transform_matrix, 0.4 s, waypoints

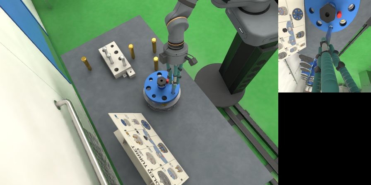R 545 255 257, 10 35 -93, -24 -90 -36, 23. Base. Camera 729 669 1122, -1 -43 -90, -96 25 -11
matrix: 0.965 -0.240 0.104 0.545 -0.261 -0.902 0.345 0.255 0.011 -0.360 -0.933 0.257; gripper: 0.023
base: 0.000 0.000 0.000

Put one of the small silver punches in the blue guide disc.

matrix: 0.965 -0.240 0.104 0.544 -0.261 -0.901 0.346 0.254 0.011 -0.361 -0.933 0.228; gripper: 0.015
